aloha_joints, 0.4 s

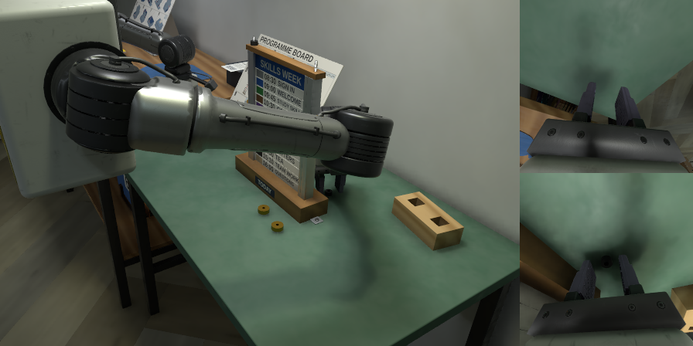R joints 75 21 -99 78 79 -74 -8, 571 -87 747, 0 0 -100, 92 -38 0, 39. L joints 81 71 -98 133 76 -80 -4, 356 308 848, 0 0 -100, -92 -38 0, 34. Torso joints 256. Camera -94 -813 1337, 46 73 -50, 85 -53 1
[1.405, 1.247, -1.708, 2.326, 1.331, -1.396, -0.074, 0.36, 1.317, 0.364, -1.730, 1.358, 1.384, -1.285, -0.137, 0.42, 0.256]

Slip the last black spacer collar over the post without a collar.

[1.405, 1.247, -1.709, 2.326, 1.331, -1.395, -0.074, 0.36, 1.292, 0.362, -1.732, 1.340, 1.369, -1.260, -0.139, 0.00, 0.256]
